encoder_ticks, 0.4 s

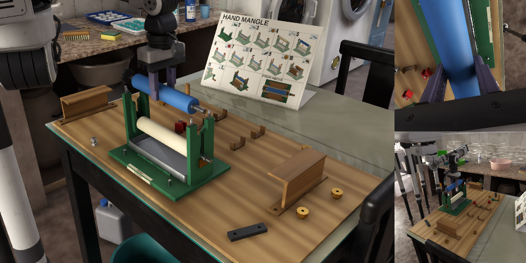R joints -63 107 79 140 70 84 12, 534 -53 222, -1 1 -100, -100 0 1, 39. Torso joints 661. Base. Camera -7 -757 609, 59 64 -49, 73 -68 0
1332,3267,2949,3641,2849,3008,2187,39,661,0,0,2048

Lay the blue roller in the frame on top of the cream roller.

1344,3251,3009,3652,2905,2981,2174,30,661,0,0,2048
